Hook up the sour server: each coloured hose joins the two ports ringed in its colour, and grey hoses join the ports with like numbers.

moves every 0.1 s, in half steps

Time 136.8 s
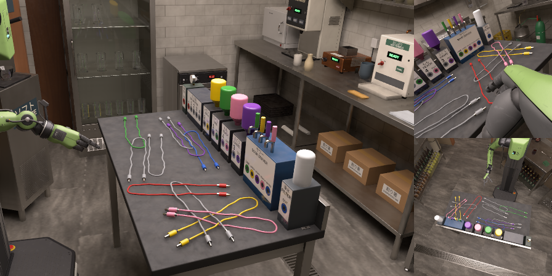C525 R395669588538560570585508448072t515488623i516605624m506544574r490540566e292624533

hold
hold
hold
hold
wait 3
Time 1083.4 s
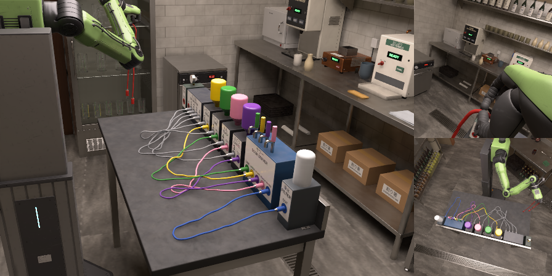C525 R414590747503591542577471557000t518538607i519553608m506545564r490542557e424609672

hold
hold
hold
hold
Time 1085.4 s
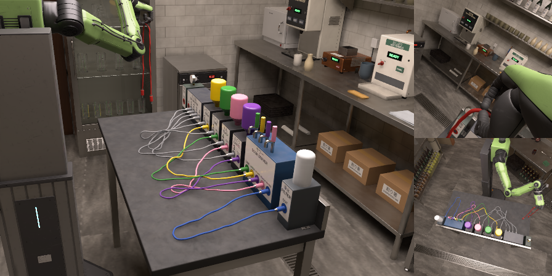C525 R429590752510596524577477559000t518538607i519553608m506545564r490542557e425600677

R579498529486510503500
R584498529489512505500
R582498525492510504500
R574498523496506502500
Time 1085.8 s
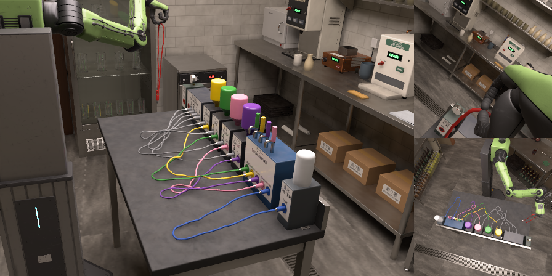C525 R449590759508599512583486555000t518538607i519553608m506545564r490542557e426591681

R566498520499504502500
R558498517
R548498515503502499500
R540500512504500498500
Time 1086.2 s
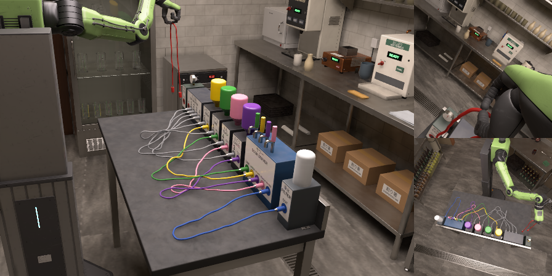C525 R462590762507599511584488553000t518538607i519553608m506545564r490542557e428585682

R532500509
R524498507504500498500
R516498506
R508502503500500500500
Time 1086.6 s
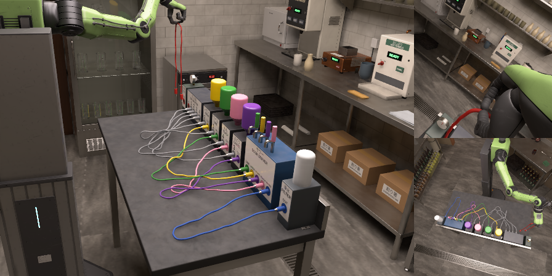C525 R468590764508599513584486553000t518538607i519553608m506545564r490542557e429583682

R497524501494500501500
R487550498488500504500
R474570495481498507500
R466578490478498507500
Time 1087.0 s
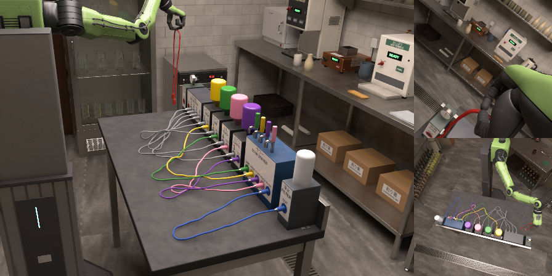C525 R466597764506600507584491554000t518538607i519553608m506545564r490542557e427585682

R449576483477500509500
R434566476478502507500
R427560473482502505500
R427558473486500503500
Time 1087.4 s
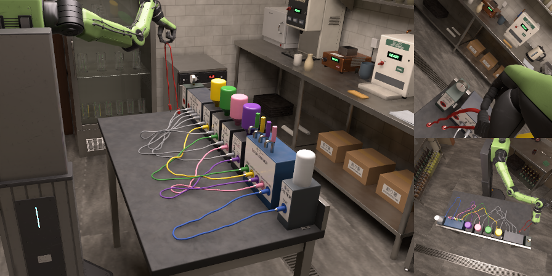C525 R452615759500599490584506554000t518538607i519553608m506545564r490542557e423594682

R427562473490500501500
R429564472
R432566472497498501500
R432568472500496500500
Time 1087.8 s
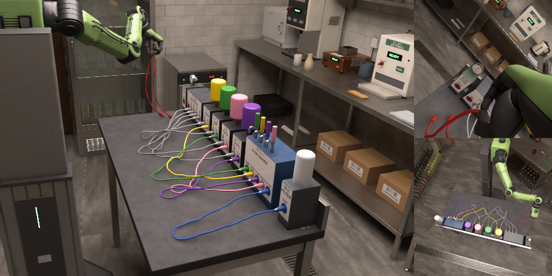C525 R436629752500599485584508554000t518538607i519553608m506545564r490542557e419606677

R433568475503494502500
R434568473505494503500
R436572474504494505500
R437574475504492508500
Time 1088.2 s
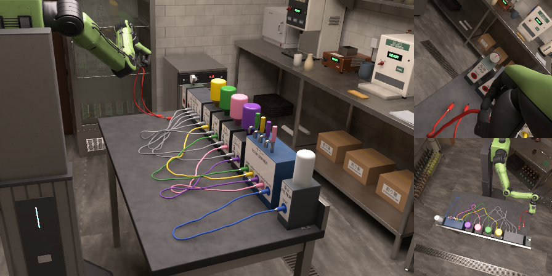C525 R422645746499599488581508558000t518538607i519553608m506545564r490542557e415619668

R439574476504492508500
R439576476505492511500
R441576477505492511500
R442576476504492512500
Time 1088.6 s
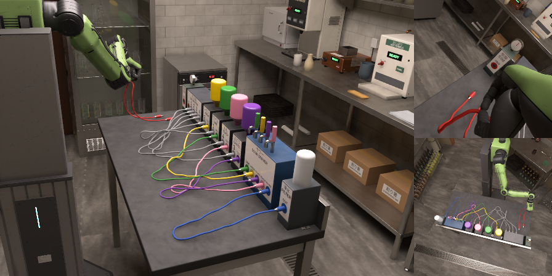C525 R409661741493599492576511563000t518538607i519553608m506545564r490542557e411628659

R442578476501490513500
R442580479501490513500
R444580480501492513500
R445580478501492513500
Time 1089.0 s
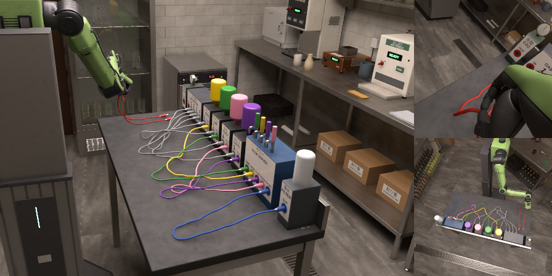C525 R396679736484598492571517569000t518538607i519553608m506545564r490542557e405635651

R442578476501490513500
R442574476499488512500
R447570479501488510500
R454564482502488508500
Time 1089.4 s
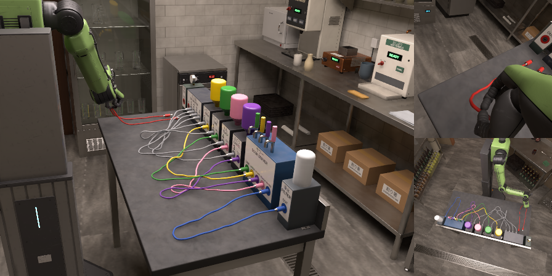C525 R384695731476597490563523574000t518538607i519553608m506545564r490542557e398640645

R464554486503488507500
R473538490502490504500
R486520493502494501500
R494506498502498501500
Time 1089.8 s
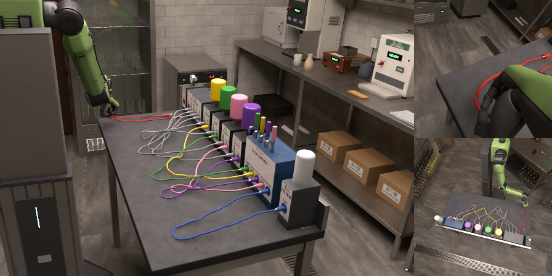C525 R378704729473596490556524579000t518538607i519553608m506545564r490542557e395641642

hold
R500500500
hold
Rt500499500i500503500m500499502r500499502
Rt499488501i498515500m500499507r500499505
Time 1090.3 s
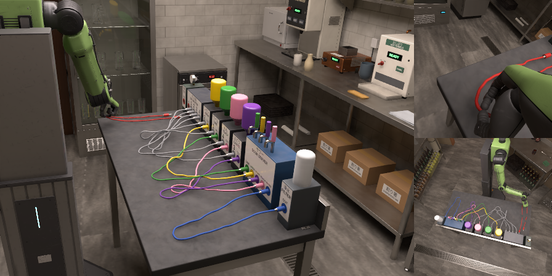C525 R378704729473596490556524579000t518537607i519554608m506544565r490542558e395641642

Rt497480501i497522500m500498508r500498507
Rt497484500i497519500m500500507r500499506
Rt499490499
Rr500500502
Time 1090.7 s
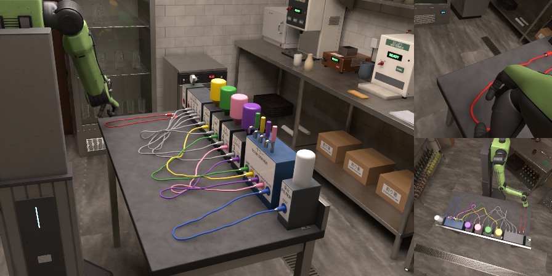C525 R378704729473596490556524579026t515519607i516577608m506543574r490540565e395641642

Ri500501499
hold
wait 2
R499478502
R499456502501500498500
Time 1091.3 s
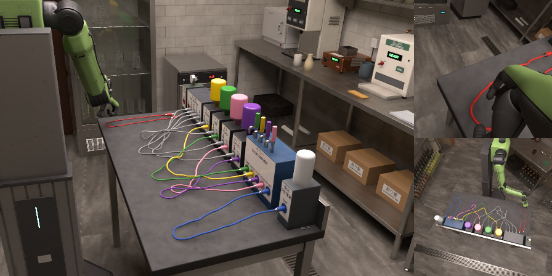C525 R378702729473596490556524579029t516517607i516578607m506544574r490540566e395641642

R499440502499500497500
R499432502499502497500
R499428502501502498500
R498434499502500497500
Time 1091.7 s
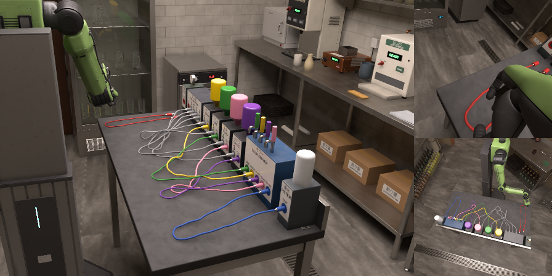C525 R378688730475596491558522579029t516517607i516578607m506544574r490540566e397641642

R498446496
R498460496
R499478497
hold
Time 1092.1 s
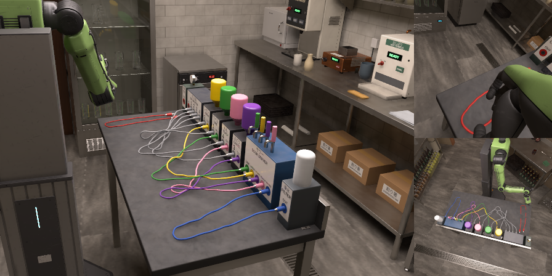C525 R378679729477597492558521579029t516517607i516578607m506544574r490540566e398640643

R499500502500500500500
hold
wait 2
Rt501499501i500501502
Rt502495508i499506510
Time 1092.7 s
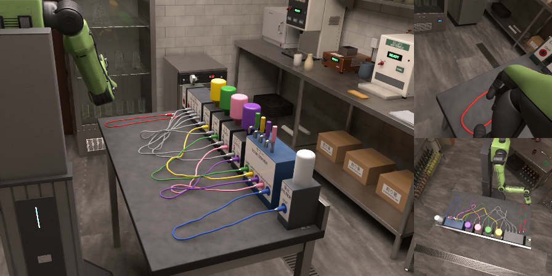C525 R378679729476597492558521579029t516517607i516578608m506544574r490540566e398640643

Rt502486515i499517516
Rt500477514i500522513
Rt500477507
Ri501509500
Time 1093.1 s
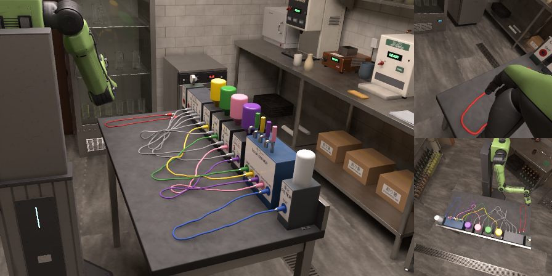C525 R378679729476597492558521579064t517494623i515602624m506544574r490540566e398640643

Rt498494499
hold
Rt498499500
hold
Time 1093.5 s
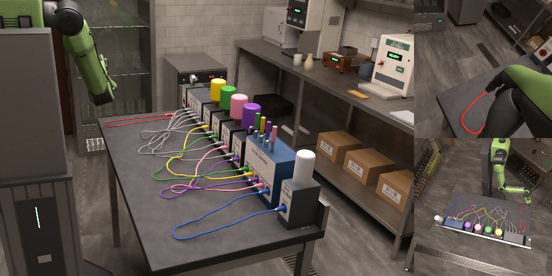C525 R378679729476597492558521579072t515487623i516605624m506544574r490540566e398640643

Rt500504501i500497501
R512494496501506498500t500517502i499484502
R532484492504514498500t500513501i499483501
R551474488507522497500t500513500i500487500
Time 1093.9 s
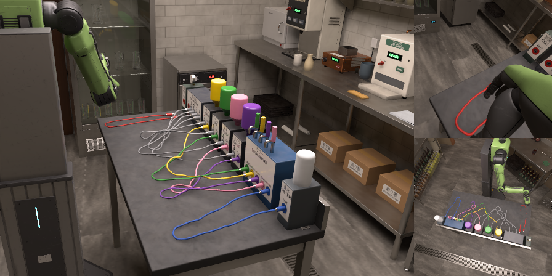C525 R382677728477597495563519575050t515501625i515589625m506544574r490540566e400640642

R562468486509528497500t500510500i500489500
R566462484509532497500t500513500i500487500
R567458482511532495500t500513500i500488500
R565458481511532495500t500511500i500489500
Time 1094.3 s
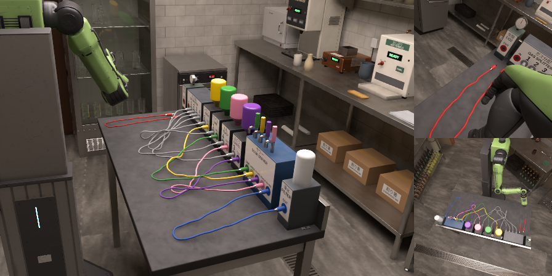C525 R397668725480598508580511559028t515516625i515575625m506544574r490540566e412638639

R565458481512532493500t500509500i500495500
R564460483512532493500t500499500i500499500
R564462483512532493500t500503499i500494499m500500499r500500499
R563462484512530493500t500503500i500498500m500500501r500500499
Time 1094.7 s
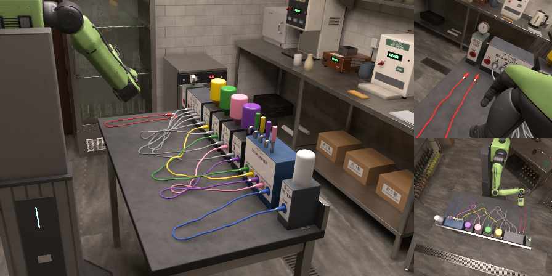C525 R409660722487597520591504541022t515520624i515570625m506544574r490540566e425632637

R562462483511530491500t500504499i500497499m500500499
R559462484511530491500t500500501i500501500m500500501
R556462484513530492500t500501500i500499500
R549464487513526492500t500506499i500495499m500500498r500500499
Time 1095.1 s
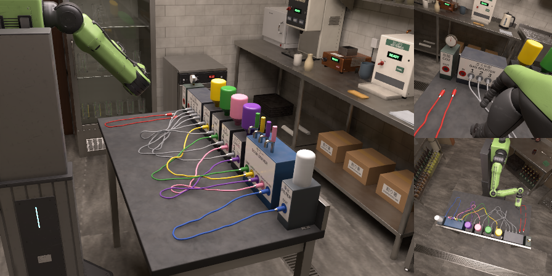C525 R424651718500595532598494517017t515524624i515568625m506543574r490540565e435625636

R541470489510522492500t500501500i500501501m499500500r500500501
R526480493506514494500m500500501
Ri500503501
hold
hold
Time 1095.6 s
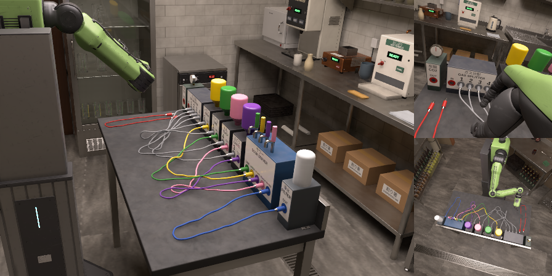C525 R429648717505593535599491509017t515524625i515569626m506543574r490540566e439621636

B501500502
B507500511
R500500500 B516500526
R497502505 B526501541
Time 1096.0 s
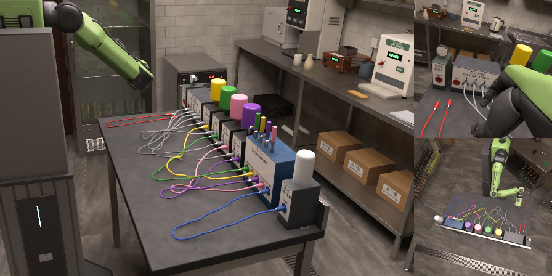C525 R424647722504593536599491512017t515524625i515570626m506543574r490540566e437621642

R493502510 B533502555
B539502563
B543503567
R497498498500500500500 B543503568
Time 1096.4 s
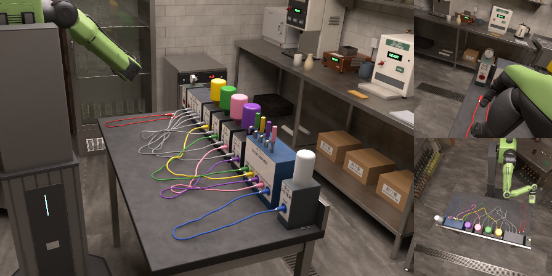C525 R390648750497593535595491530017t515524625i515570626m506543574r490540566e418621673

B540503565
B536502557
B530501546
B522501534
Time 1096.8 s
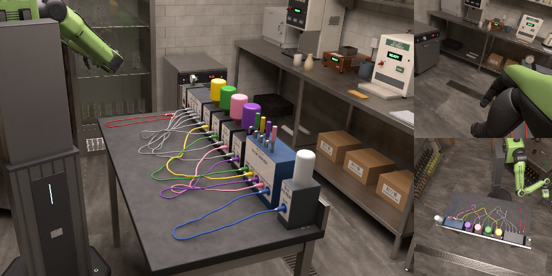C525 R353648770491594534588491547017t515524625i515570626m506543574r490540566e395621699

R505498496 B513501521
R506498494 B505500504
B505500488
R505500496 B512500474
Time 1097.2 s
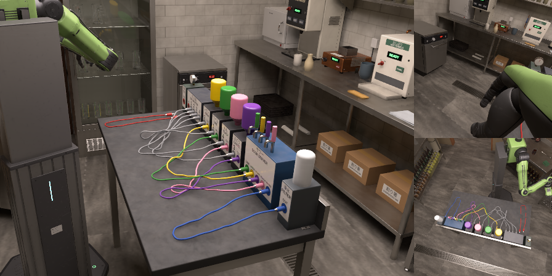C525 R348647773491593534587491549017t515524625i515570626m506543574r490540566e390621704

R502502501 B520500462
R496504507500502500500 B527499450
B532499440
B536498432
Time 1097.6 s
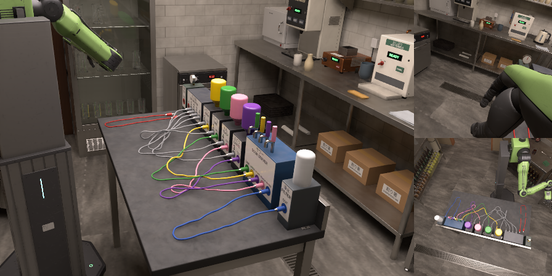C525 R360648777495593536592491537017t515524625i515570626m506543574r490540566e395621703

R504500498 B538498427
B539497424
B539497424
B538497428
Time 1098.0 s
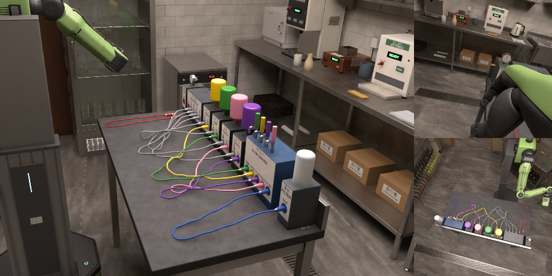C525 R384648779503593536598491516017t515524625i515570626m506543574r490540566e402621699

B536498434
B531498442
B526498450
B520499462
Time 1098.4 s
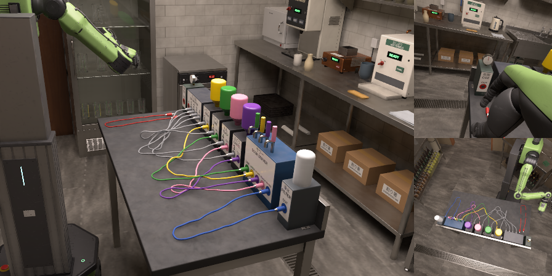C525 R405648778510593535600491497017t515524625i515570626m506543574r490540566e407621695

R499498497 B513499477
B506499490
R497498501
hold
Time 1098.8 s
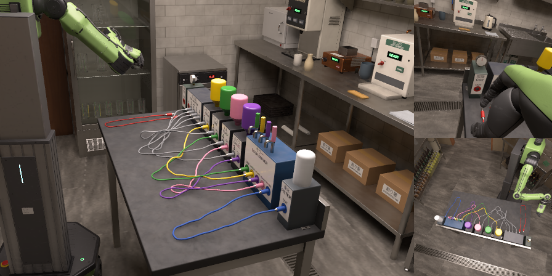C525 R412648776511593534599491491017t515524625i515570626m506543574r490540566e408621695

hold
hold
hold
R499502502 B500500500
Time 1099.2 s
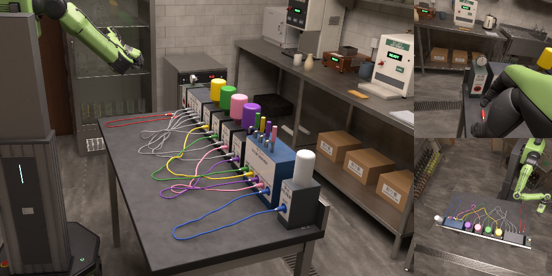C525 R412648776511593534599491491017t515524625i515570626m506543574r490540566e408621695

R498510499e500510500
R498524499e500524500
R500536500e500538500
R499546502e498544499
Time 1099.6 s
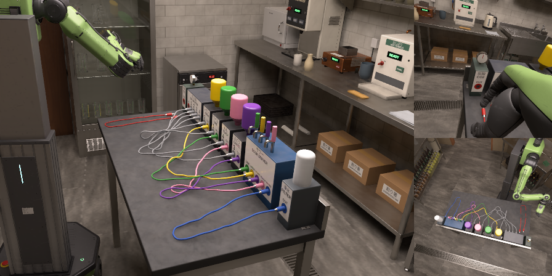C525 R412653776511593534599491491017t515524625i515570626m506543574r490540566e408626695

R499556502e498548496
R499556502e498546496
R498548499e498544499
R498544499e500544500
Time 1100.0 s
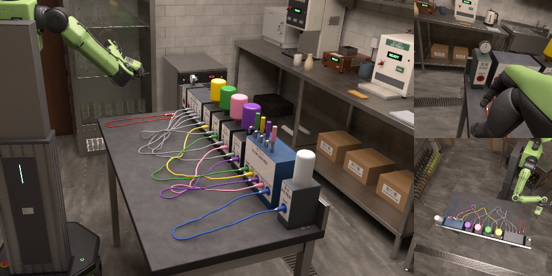C525 R412664776511593534599492491017t515524625i515570626m506543574r490540566e408637694

R497544501e500544500
R499544502e500544500
R499544502e500544500
R499542502e500544500
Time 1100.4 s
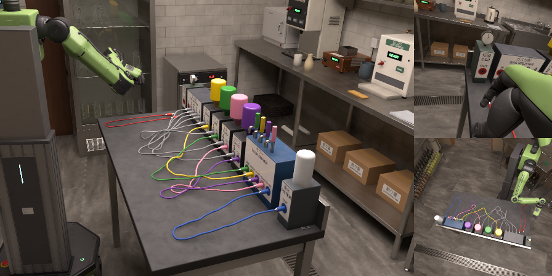C525 R412674776511593534599492491017t515524625i515570626m506543574r490540566e408647694

R497542501e499544502
R497536501e501542503
R497524501e501532503
R500510500
